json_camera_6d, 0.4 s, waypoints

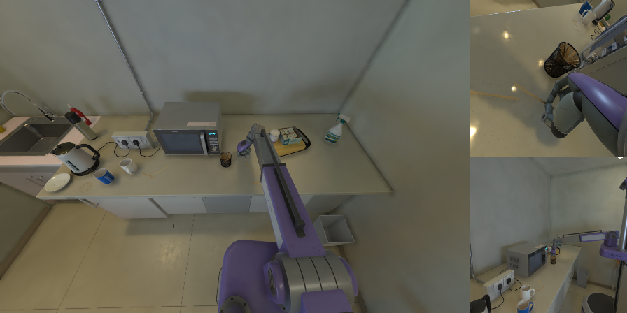R 65 -5 1082, 19 58 79, -97 21 9, 0, tips 17 39 104, 21 51 102, 7 33 75, -8 29 68, -17 31 60. Base. Camera 879, 0 -62 -78
{"arm": {"position": [0.065, -0.005, 1.082], "rotation": [0.115, 0.790, -0.602, -0.974, 0.207, 0.086], "gripper": 0.000, "thumb": [0.017, 0.039, 0.104], "index": [0.021, 0.051, 0.102], "middle": [0.007, 0.033, 0.075], "ring": [-0.008, 0.029, 0.068], "little": [-0.017, 0.031, 0.060]}, "base": [0.000, 0.000, 0.000]}

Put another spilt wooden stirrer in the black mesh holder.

{"arm": {"position": [0.064, -0.033, 1.046], "rotation": [-0.003, 0.908, -0.419, -0.964, 0.108, 0.241], "gripper": 0.000, "thumb": [0.018, 0.043, 0.102], "index": [0.021, 0.049, 0.100], "middle": [0.007, 0.032, 0.075], "ring": [-0.008, 0.029, 0.066], "little": [-0.016, 0.031, 0.061]}, "base": [0.000, 0.000, 0.000]}
